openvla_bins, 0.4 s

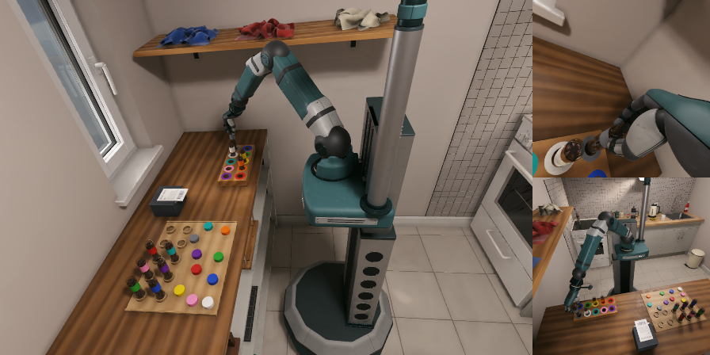R -177 -231 1483, 10 78 62, -61 -45 65, 20, tips 15 29 124, 21 65 125, 4 64 125. Base. Camera 870, -10 -78 -62

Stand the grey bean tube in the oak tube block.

130 132 130 133 123 124 15 128 128 128 128 128 128 128 128 128 128 128 128
